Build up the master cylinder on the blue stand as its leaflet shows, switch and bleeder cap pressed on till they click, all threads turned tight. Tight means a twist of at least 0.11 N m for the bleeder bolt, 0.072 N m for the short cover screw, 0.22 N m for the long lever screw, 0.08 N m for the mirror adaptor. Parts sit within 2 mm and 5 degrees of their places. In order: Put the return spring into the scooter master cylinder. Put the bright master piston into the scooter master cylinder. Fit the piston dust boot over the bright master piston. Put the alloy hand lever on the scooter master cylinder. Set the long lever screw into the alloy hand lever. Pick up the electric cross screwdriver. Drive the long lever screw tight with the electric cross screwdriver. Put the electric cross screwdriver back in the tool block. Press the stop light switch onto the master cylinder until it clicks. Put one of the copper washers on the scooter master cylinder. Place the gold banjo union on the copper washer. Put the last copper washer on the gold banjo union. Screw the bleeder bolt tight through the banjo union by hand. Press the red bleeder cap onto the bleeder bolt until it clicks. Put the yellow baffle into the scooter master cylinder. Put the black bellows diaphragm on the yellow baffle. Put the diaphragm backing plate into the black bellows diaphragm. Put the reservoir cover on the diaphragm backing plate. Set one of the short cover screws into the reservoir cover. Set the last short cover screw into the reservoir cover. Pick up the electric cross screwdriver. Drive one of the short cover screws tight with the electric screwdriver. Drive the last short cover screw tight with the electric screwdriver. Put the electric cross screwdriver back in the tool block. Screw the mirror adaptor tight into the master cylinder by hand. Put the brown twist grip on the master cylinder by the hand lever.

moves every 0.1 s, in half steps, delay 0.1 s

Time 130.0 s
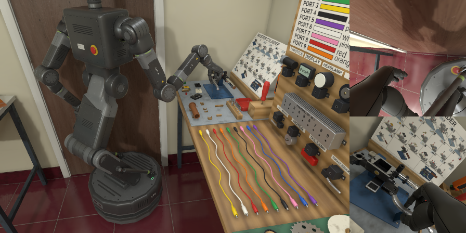C531 R559635570501600500599499513008t515530625i516562626m506544569r491541561l479540556e485627520 L346734570538583459571445455096t515512623i521394624m504394625r487393622l472396602e326612544

Rm500499503r500499503l500499503
Rm500500502r500500502
R501494502m500500502r499500502l500500502
R501486502m500501502r499500502
R502478504
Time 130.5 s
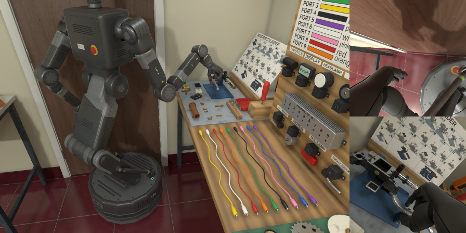C531 R559635570501600500599499513010t515529625i515564625m507543573r490540565l478539559e485626520 L346734570538583459571445455096t515512623i521394624m504394625r487393622l472396602e326612544

R502472504r500500501
R499476503
hold
hold
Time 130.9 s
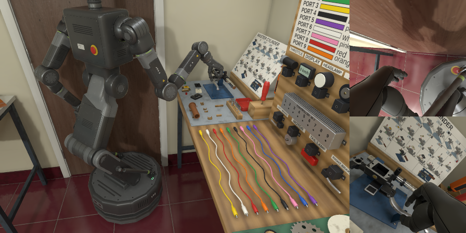C531 R559630570501600500599499513010t515529625i515565625m507544574r490540566l478539559e487626521 L346734570538583459571445455096t515512623i521394624m504394625r487393622l472396602e326612544

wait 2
Rt500496501i499506502
Rt500483502i499519502
Rt500469501i499532500
Rt500465498i500533497
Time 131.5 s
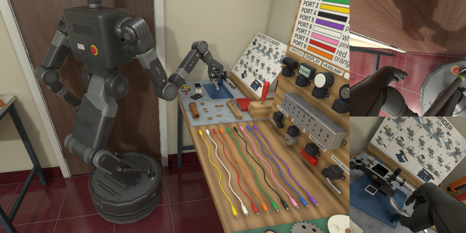C531 R558630570501600500599499513027t515519626i514578628m507544574r490540566l478539559e487626521 L346734570538583459571445455096t515512623i521394624m504394625r487393622l472396602e326612544

Rt500475496i501521496
hold
hold
hold
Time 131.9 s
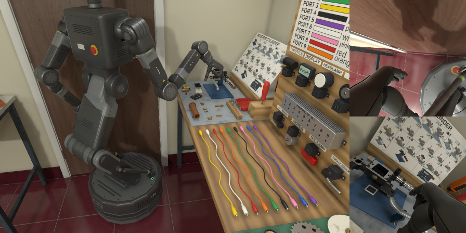C531 R558630570501600500599499513070t515489623i515603624m507544574r490540566l478539559e487626521 L346734570538583459571445455096t515512623i521394624m504394625r487393622l472396602e326612544

hold
hold
R494506479t500507502i500497501
R488512450t500513501i500492501
R493522419499500498500t500515500i500488501e470512426
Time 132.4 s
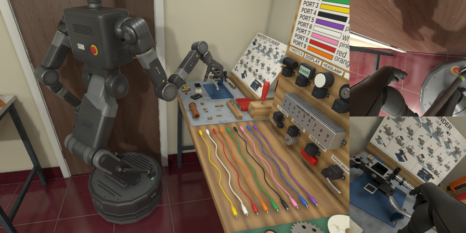C531 R557631566501600500599499513062t515495625i515600626m507544574r490540566l478539559e485627518 L346734570538583459571445455096t515512623i521394624m504394625r487393622l472396602e326612544

R506526405t500510497i500489497
R522530397501498497500t500508492i500490491
R535530395501498497500t501511486i501489484
R546530399t501510486i501489486
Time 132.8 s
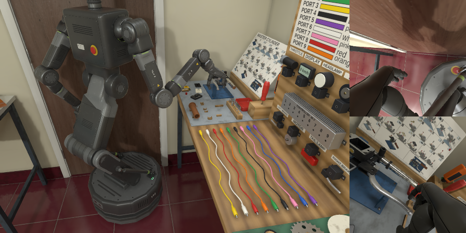C531 R561637546503600501599497514038t515510617i515583616m507544574r490540566l478539559e480627503 L346734570538583459571445455096t515512623i521394624m504394625r487393622l472396602e326612544

R553530404498498496500t501511490i501490491
R559526412t501511495i501490497
R558522424t501509498i501490499
R557518440501500497500t501510499i501490500
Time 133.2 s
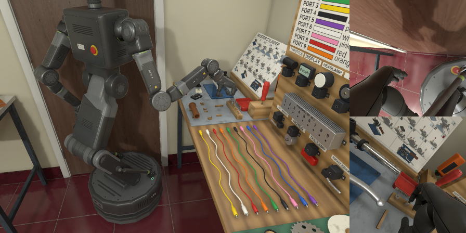C531 R572642528504600500599496515018t517523607i517569608m507544574r490540566l478539559e481625493 L346734570538583459571445455096t515512623i521394624m504394625r487393622l472396602e326612544

R551514454i501495500
R539508471i501496500
R528502484t500497500i500499500
R515500495i500496499m500500498r500500498l501500498
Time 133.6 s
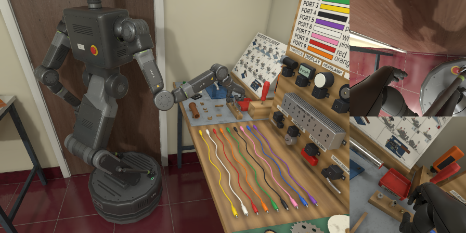C531 R580645521505600501599495515009t517529606i518563608m507544574r490540566l478539559e485622491 L346734570538583459571445455096t515512623i521394624m504394625r487393622l472396602e326612544

Rt500501500i500499500m499500500r501500500l501500500
Rr500500501
Rm500500501r500500501l500500501
Rt500501499i500498499m500500499r500500499l500500499
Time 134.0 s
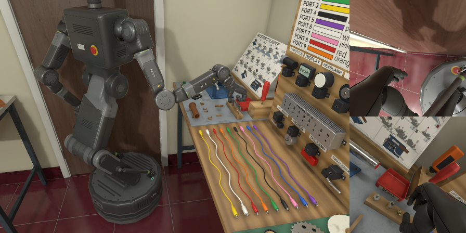C531 R581645521505600501599495515007t517530606i518561607m506544573r490540565l479539559e486622491 L346734570538583459571445455096t515512623i521394624m504394625r487393622l472396602e326612544

Rt500501500i499501500m500500501r499500500l500500501
R499502503m500500501r500500501l500500501
R499516503i500501501m500500501r500500501l500500501
R498530501
R498534501
R501526502
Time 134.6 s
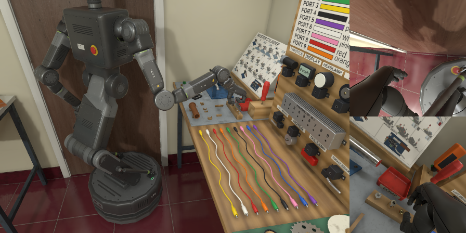C531 R581649521505600501599495515007t517531606i518563608m506544574r490540566l479539560e484623491 L346734570538583459571445455096t515512623i521394624m504394625r487393622l472396602e326612544

R502520504
R500514504
R499510503
hold
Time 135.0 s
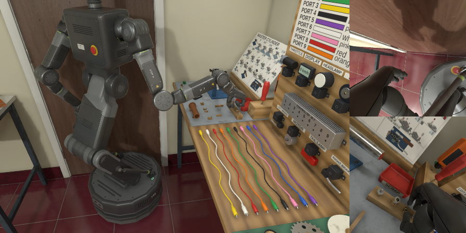C531 R581653521505600501599495515007t517531606i518563608m506544574r490540566l479539560e483623492 L346734570538583459571445455096t515512623i521394624m504394625r487393622l472396602e326612544

hold
hold
R499496503t500503500i500497500
R500494504t500505500i500495500
Ri500494500
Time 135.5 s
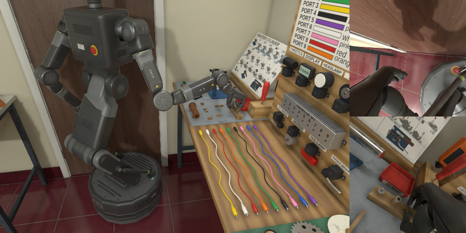C531 R581653521505600501599495515004t517533606i518560608m506544574r490540566l479539560e483623492 L346734570538583459571445455096t515512623i521394624m504394625r487393622l472396602e326612544

Ri501494500
Ri501494499
Rt500497500i500499499
R499500503t501500498i501498498m500500499r500500498l500500499
